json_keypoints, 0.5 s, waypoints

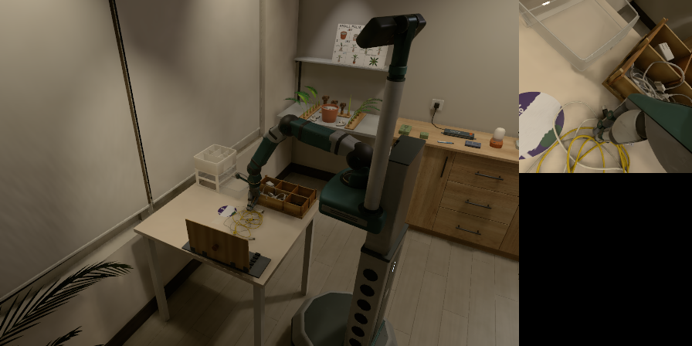R 614 8 22, -5 60 -80, 3 -80 -60, 0, tips 16 44 125, 26 48 125, 8 49 126. Base. Camera -329 1239 1151, 50 -70 -51, -82 -58 0
{"arm": {"points": [619.4, -64.6, 117.8, 613.3, 15.6, 28.1, 614.0, -0.4, 16.1], "thumb": [16.4, 43.7, 125.4], "index": [25.7, 47.7, 124.9], "middle": [8.3, 48.7, 126.1]}, "base": [0.0, 0.0, 0.000]}

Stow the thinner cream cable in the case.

{"arm": {"points": [620.0, -64.6, 153.3, 613.8, 15.5, 63.6, 614.4, -0.4, 51.6], "thumb": [15.4, 44.2, 124.4], "index": [24.3, 49.6, 125.4], "middle": [6.2, 50.9, 125.3]}, "base": [0.1, 0.0, 0.000]}
